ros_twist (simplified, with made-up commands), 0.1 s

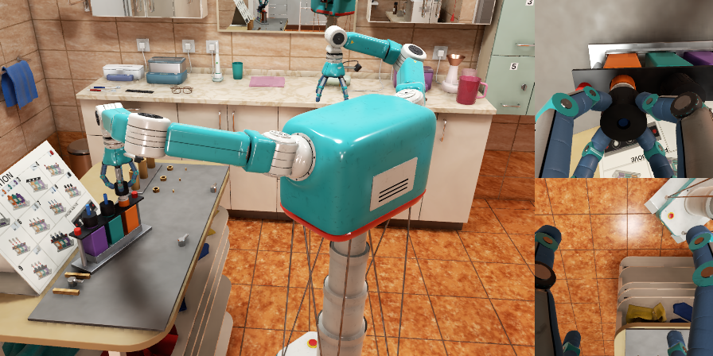R 391 -299 319, 0 0 -100, 0 100 0, 126, tips 0 -73 123, 72 0 123, 0 72 123, -72 0 123. L 458 523 196, 0 1 -100, -91 40 1, 33, tips 0 23 123, 23 0 122, 0 -24 123, -23 0 123. Base. Camera -766 980 868, 68 -57 -47, -64 -77 0

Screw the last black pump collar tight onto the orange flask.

right_twist: {linear: {x: 0.000, y: 0.000, z: 0.000}, angular: {x: 0.00, y: 0.00, z: 0.00}}
right_gripper: {position: 0.126}
right_thumb: {thumb_x: 0.000, thumb_y: 0.000, thumb_z: 0.000}
right_index: {index_x: 0.000, index_y: 0.000, index_z: 0.000}
right_middle: {middle_x: 0.000, middle_y: 0.000, middle_z: 0.000}
right_ring: {ring_x: 0.000, ring_y: 0.000, ring_z: 0.000}
left_twist: {linear: {x: -0.001, y: 0.000, z: -0.030}, angular: {x: 0.00, y: 0.00, z: 0.00}}
left_gripper: {position: 0.018}
left_thumb: {thumb_x: 0.000, thumb_y: 0.000, thumb_z: 0.000}
left_index: {index_x: 0.000, index_y: 0.000, index_z: 0.000}
left_middle: {middle_x: 0.000, middle_y: 0.000, middle_z: 0.000}
left_ring: {ring_x: 0.000, ring_y: 0.000, ring_z: 0.000}
cmd_vel: {linear: {x: 0.000, y: 0.000}, angular: {z: 0.00}}
